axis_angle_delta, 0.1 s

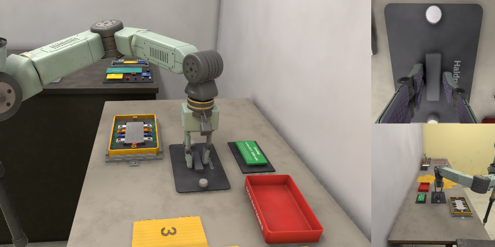R 700 -26 28, 0 0 -100, 100 0 0, 30. Base. Camera 566 -630 459, 14 87 -47, 99 -14 3

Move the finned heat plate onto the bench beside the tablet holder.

position: -0.4 0.4 1.6; gripper: 4.8
base: 0.0 0.0 0.0
